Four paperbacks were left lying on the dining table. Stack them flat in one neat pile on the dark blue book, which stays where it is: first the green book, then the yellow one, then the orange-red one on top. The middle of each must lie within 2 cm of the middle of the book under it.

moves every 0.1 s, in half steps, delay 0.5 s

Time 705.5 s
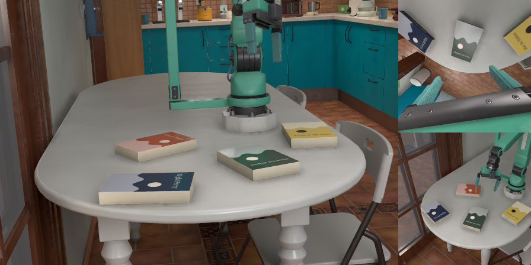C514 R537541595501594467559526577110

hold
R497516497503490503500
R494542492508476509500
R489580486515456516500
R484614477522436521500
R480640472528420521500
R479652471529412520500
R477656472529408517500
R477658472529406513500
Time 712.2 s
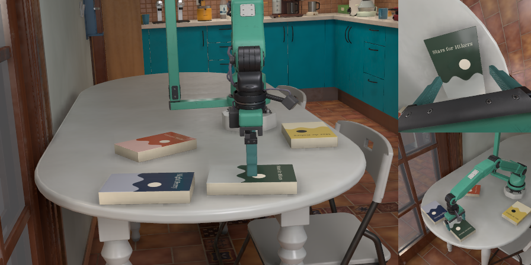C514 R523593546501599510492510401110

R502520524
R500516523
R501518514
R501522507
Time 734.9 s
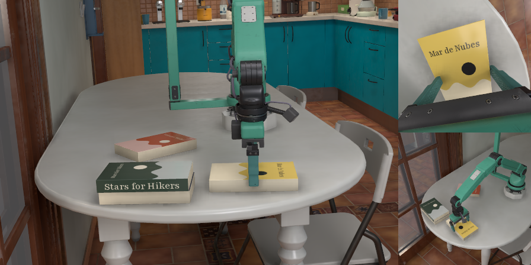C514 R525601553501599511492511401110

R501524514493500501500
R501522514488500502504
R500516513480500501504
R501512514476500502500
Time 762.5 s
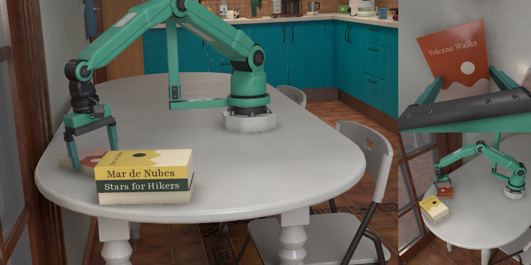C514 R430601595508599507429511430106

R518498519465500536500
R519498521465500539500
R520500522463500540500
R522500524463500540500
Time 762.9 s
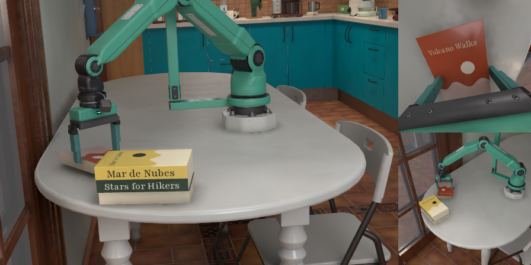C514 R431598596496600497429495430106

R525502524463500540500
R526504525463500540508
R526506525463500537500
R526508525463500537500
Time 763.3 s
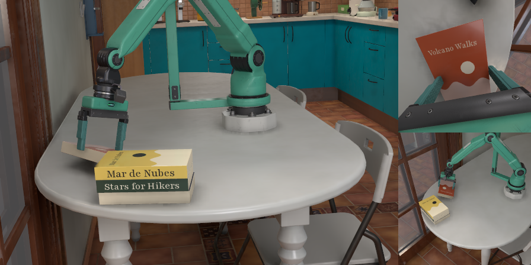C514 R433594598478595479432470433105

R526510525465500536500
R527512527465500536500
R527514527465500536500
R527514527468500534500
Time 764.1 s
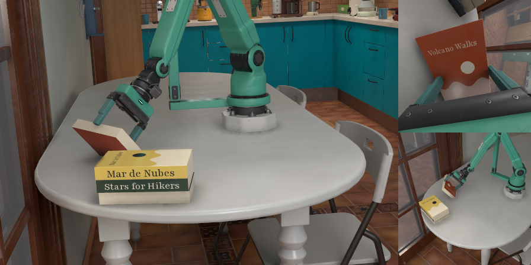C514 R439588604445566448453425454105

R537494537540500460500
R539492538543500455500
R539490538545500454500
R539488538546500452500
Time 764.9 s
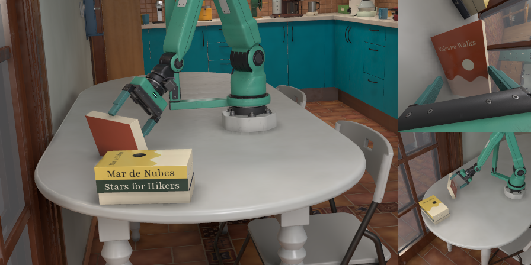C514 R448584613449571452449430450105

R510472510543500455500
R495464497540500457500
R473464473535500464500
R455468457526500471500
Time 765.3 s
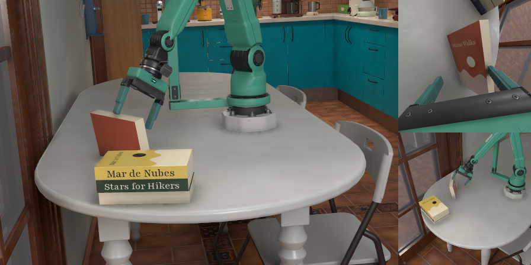C514 R452581617465588467437452439104

R459480459516500482500
hold
hold
hold
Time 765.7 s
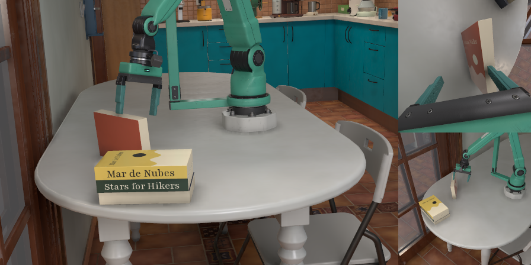C514 R454577619487598488430482431103

R499500498500500500500
hold
hold
hold
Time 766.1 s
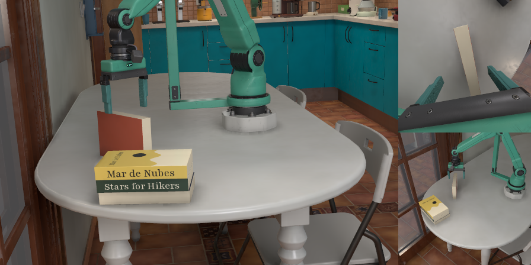C514 R448573613500600500429500430103

hold
hold
hold
R492512493500500500482
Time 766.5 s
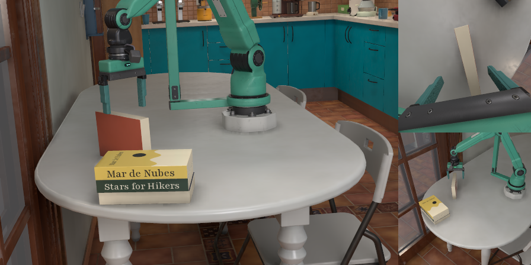C514 R448573613500600500429500430103

R486524486500500500469
R486542486
R491552489500500500466
R496546495
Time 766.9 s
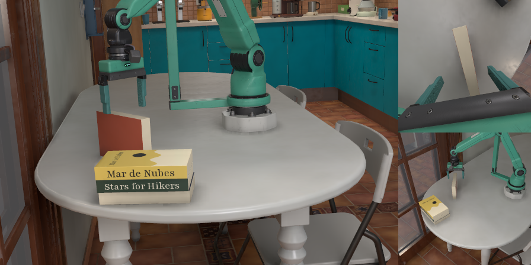C514 R448573613500600500429500430103

R499534498500500500460
R500518500500500500460
R500508500500500500460
R500504500500500500472
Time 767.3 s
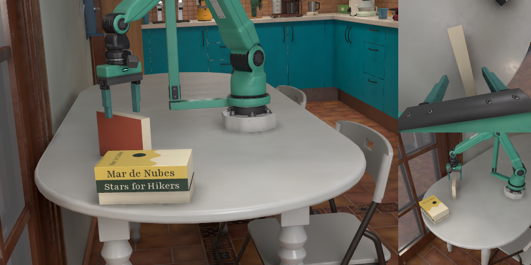C514 R446577611500600500429500430068

hold
hold
R501504502500502500500
R501502502500514500500
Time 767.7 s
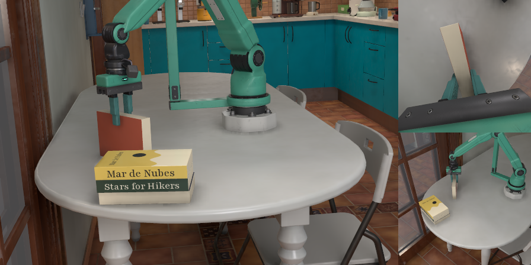C514 R446581611500600500429500430028

R501500502500528500500
R501502502500552500500
R500504500498570501500
R499504498489584509500
R499504498479588515500
R499504498473592517500
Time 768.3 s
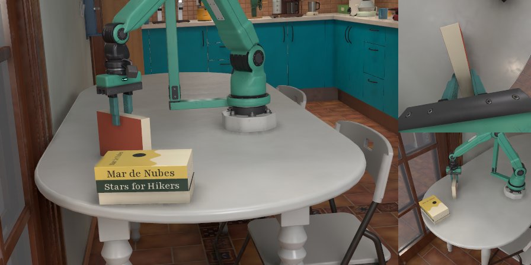C514 R446581611500600500427500432028

R502504499472592513500
R503504497472592507500
R502504496473592504500
R500502497470592501500
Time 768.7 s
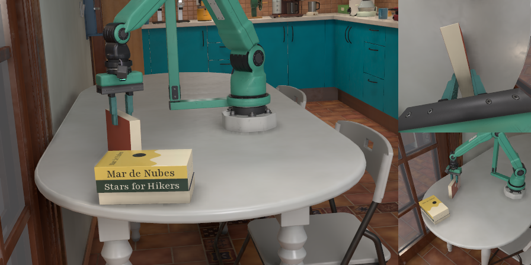C514 R446581611497600498408497461028

R499502498469592500500
R500502497468590498500
R500502497466588496500
R499500498468588492500
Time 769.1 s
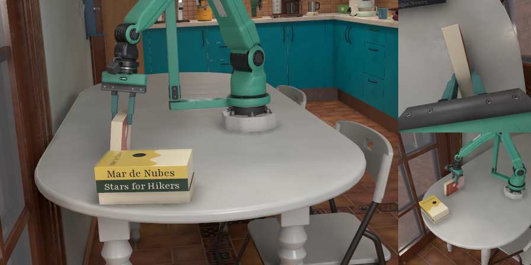C514 R445582610486598487401487508028

R497492500470584488500
R497460497472570491500
R501424489472552497500
R509400460461544506500
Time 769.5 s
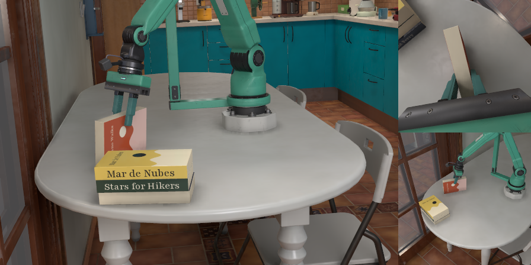C514 R445582610479596480416493554028

R520394427446542510500
R531412392434542510500
R544432369423540506500
R551454356419536499500
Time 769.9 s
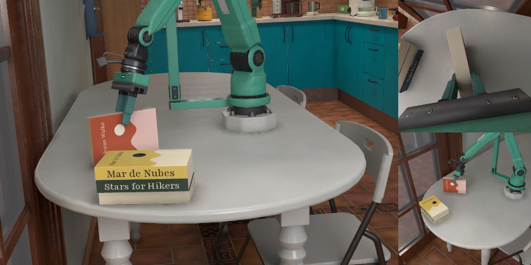C514 R445580610474593475446507584028

R556464349414530492500
R558478350413526485500
R558492350412520481500
R559516354413516475500
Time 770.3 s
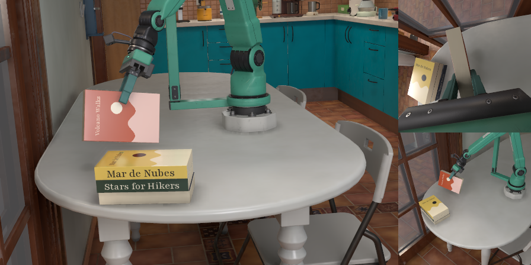C514 R448565599462582458465529589028

R559538360416510470500
R553552378426506470500
R544556402440502474500
R531544436461500483500
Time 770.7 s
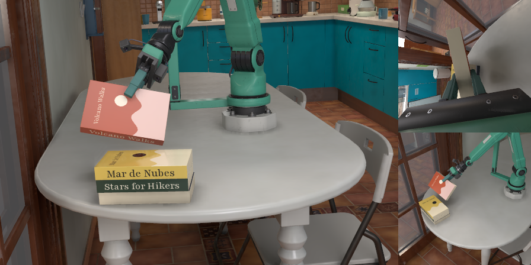C514 R455560577455559433481567572028

hold
hold
R503504495496500498500
hold
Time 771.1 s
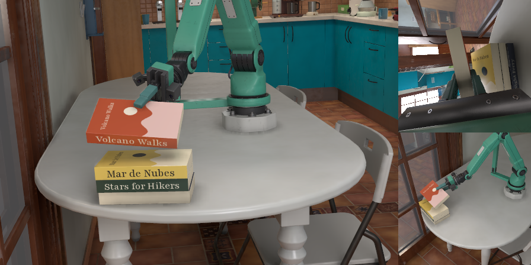C514 R463565556457533416497592538028

hold
hold
R501514502498500501500
R503530503
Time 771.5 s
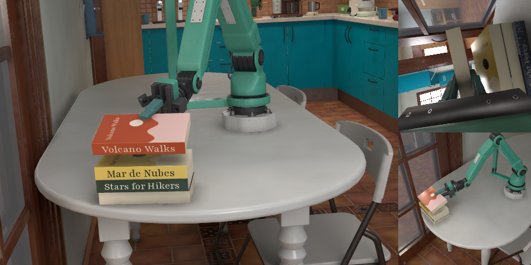C514 R466570550458525413502596527028

R503536503
R501532502500500500522
R502520499
hold
hold
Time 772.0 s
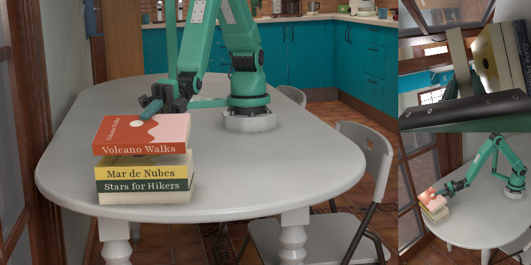C514 R466570550458525412502596526028

R500502500503500500500
R499502496522498498500
R499504493542494494500
R499504493559492491500
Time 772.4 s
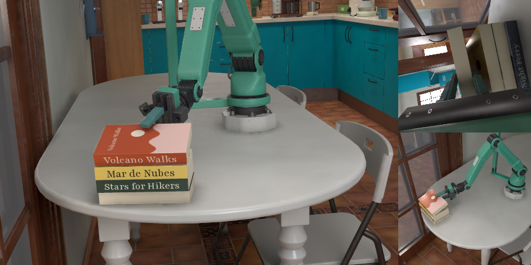C514 R466575550458525412502596526044

R502508499564490490500
R501504514551492493500
R503502529530496496500
R503502539
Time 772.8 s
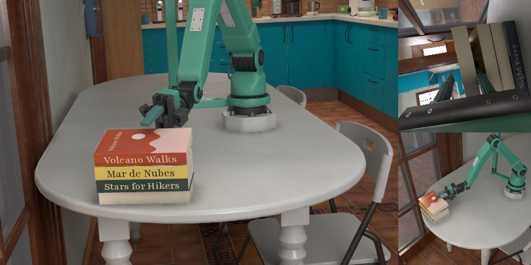C514 R466576550459527413502596528050

R504500543
R503500549501502502500
R503500552
R503500539
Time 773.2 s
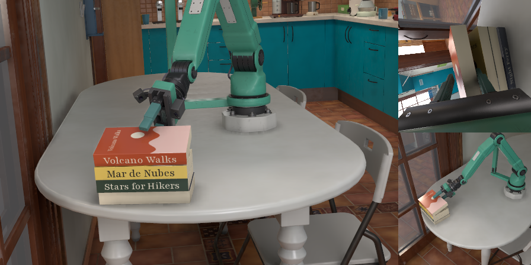C514 R466577549464553423504583556050

R502502524500502500500
hold
hold
hold
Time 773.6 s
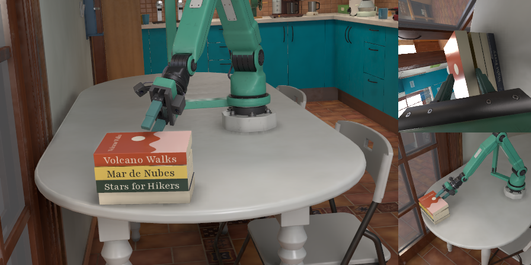C514 R467577556464558427505579561050

R500500500
R501496502
R500480510506500498500
R503458523513502494510
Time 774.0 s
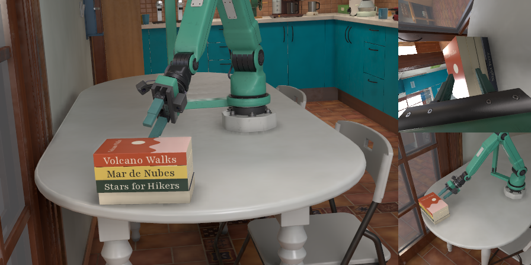C514 R467577560463558427505580560050

R508432542521502491500
R519412559524502488540
R533408576520502489540
R546414586515500493529
R551434582509498495500
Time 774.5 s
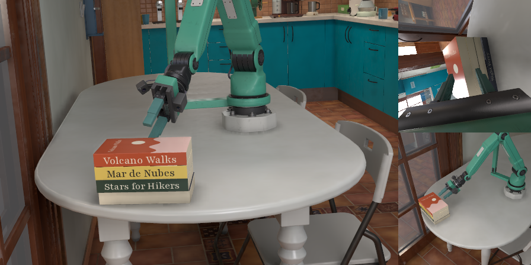C514 R467576561463558427505579561050

R548454572
R535474549
hold
hold
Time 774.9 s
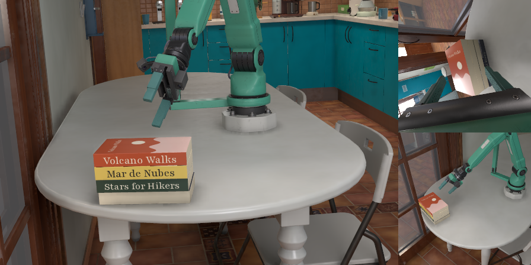C514 R470565569466567434510572569100

hold
hold
hold
hold
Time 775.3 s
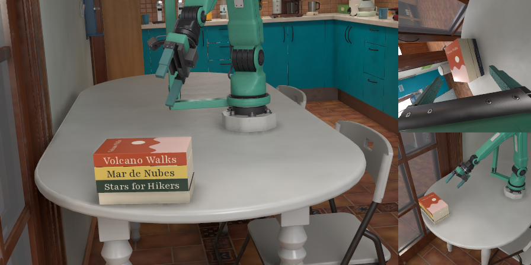C514 R477556580468570437510569572110

hold
hold
hold
hold
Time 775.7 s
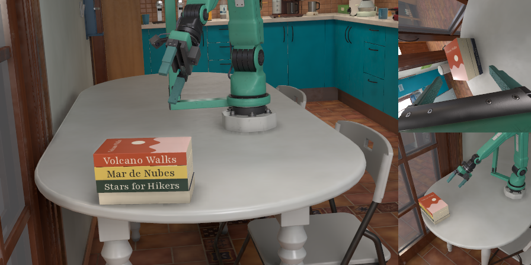C514 R478555581468571437510569572110

hold
hold
hold
hold
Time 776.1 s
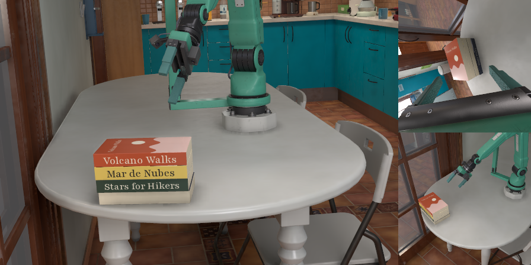C514 R478555581468571437510569572110

hold
hold
hold
hold
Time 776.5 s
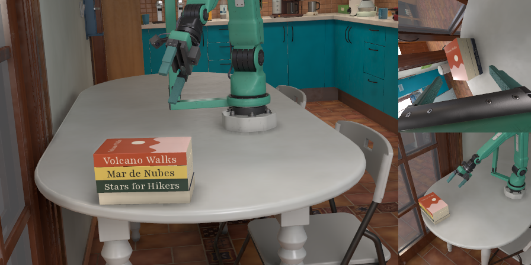C514 R478555581468571437510569572110

done
